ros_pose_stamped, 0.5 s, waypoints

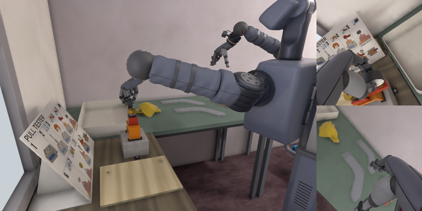R 498 -171 366, 0 0 -100, 100 0 0, 96, tips 15 -12 123, 21 106 124, 4 106 125, -13 107 122, -28 104 102. L 557 403 220, 8 2 -100, -25 -97 -4, 15, tips 14 -29 124, 24 -58 125, 7 -59 125, -10 -43 56, -22 -42 51. Base. Camera -292 768 505, 80 -51 -32, -54 -84 -1
right_pose: {position: {x: 0.4979, y: -0.1706, z: 0.3659}, orientation: {x: -0.708, y: -0.707, z: -0.001, w: 0.000}}
right_gripper: {position: 0.0960}
right_thumb: {thumb_x: 0.0149, thumb_y: -0.0120, thumb_z: 0.1231}
right_index: {index_x: 0.0211, index_y: 0.1056, index_z: 0.1242}
right_middle: {middle_x: 0.0040, middle_y: 0.1063, middle_z: 0.1253}
right_ring: {ring_x: -0.0125, ring_y: 0.1067, ring_z: 0.1216}
right_little: {little_x: -0.0281, little_y: 0.1044, little_z: 0.1022}
left_pose: {position: {x: 0.5570, y: 0.4034, z: 0.2196}, orientation: {x: -0.991, y: 0.126, z: -0.036, w: 0.016}}
left_gripper: {position: 0.0146}
left_thumb: {thumb_x: 0.0138, thumb_y: -0.0291, thumb_z: 0.1238}
left_index: {index_x: 0.0240, index_y: -0.0582, index_z: 0.1245}
left_middle: {middle_x: 0.0070, middle_y: -0.0592, middle_z: 0.1251}
left_ring: {ring_x: -0.0098, ring_y: -0.0431, ring_z: 0.0561}
left_little: {little_x: -0.0217, little_y: -0.0420, little_z: 0.0506}
base: {forward: 0.0000, left: 0.0000, turn_left: 0.000}

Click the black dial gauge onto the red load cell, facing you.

right_pose: {position: {x: 0.4993, y: -0.1697, z: 0.3653}, orientation: {x: -0.708, y: -0.707, z: 0.001, w: 0.000}}
left_pose: {position: {x: 0.5562, y: 0.4048, z: 0.2241}, orientation: {x: -0.991, y: 0.128, z: -0.030, w: 0.012}}
left_gripper: {position: 0.0002}
left_thumb: {thumb_x: 0.0192, thumb_y: -0.0631, thumb_z: 0.1089}
left_index: {index_x: 0.0213, index_y: -0.0450, index_z: 0.1196}
left_middle: {middle_x: 0.0051, middle_y: -0.0412, middle_z: 0.1162}
left_ring: {ring_x: -0.0100, ring_y: -0.0429, ring_z: 0.0559}
left_little: {little_x: -0.0209, little_y: -0.0407, little_z: 0.0516}
